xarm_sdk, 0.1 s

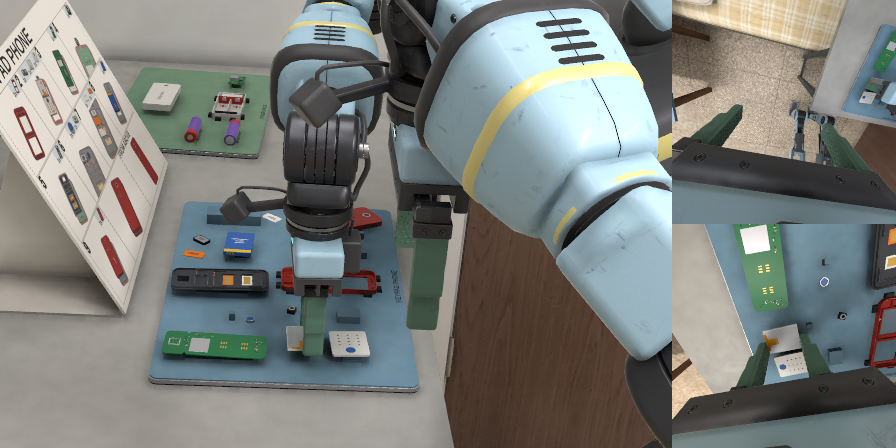R 444 9 838, -1 0 -100, 5 -100 0, 44. L 381 300 1076, 0 0 -100, 0 -100 0, 110. Base. Camera 479 1017 1467, -5 -89 -45, -100 2 6
right.set_servo_cartesian([444.4, 9.1, 837.7, -179.9, 0.4, 3.0])
right.set_gripper_position(337)
left.set_servo_cartesian([381.2, 300.4, 1075.7, 179.9, 0.0, -0.1])
left.set_gripper_position(850)
base.move(0.0, 0.0, 0.0)

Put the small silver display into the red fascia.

right.set_servo_cartesian([444.3, -3.9, 846.7, -179.9, 0.4, 10.0])
right.set_gripper_position(326)
left.set_servo_cartesian([381.2, 300.3, 1075.7, 179.9, 0.0, -0.1])
base.move(-0.1, -0.1, 0.0)
